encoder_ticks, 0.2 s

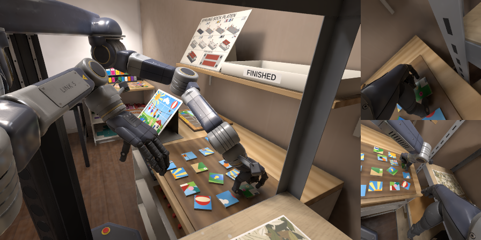R joints 32 77 -96 136 40 -103 98, 343 -81 174, 0 0 -100, 100 0 0, 96, tips 15 -12 123, 21 106 124, 4 106 125, -13 107 122, -28 104 102. L joints 3 71 -99 50 42 -73 99, 633 69 15, 0 0 -100, -80 -60 0, 36, tips 16 -11 112, 15 -82 113, 6 -44 74, -10 -40 66, -21 -39 59. Torso joints 624. Base. Camera 535 -444 458, -23 89 -39, 97 26 1
2408,2926,961,3593,2507,879,3166,96,15,-12,123,21,106,124,4,106,125,-13,107,122,-28,104,102,2082,2853,921,2616,2521,1217,3179,36,16,-11,112,15,-82,113,6,-44,74,-10,-40,66,-21,-39,59,624,0,0,2048

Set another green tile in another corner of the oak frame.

2408,2926,961,3593,2507,879,3166,96,15,-12,123,21,106,124,4,106,125,-13,107,122,-28,104,102,2078,2847,921,2608,2518,1223,3180,37,15,-11,112,15,-82,113,6,-44,74,-10,-40,66,-22,-39,59,624,0,0,2048
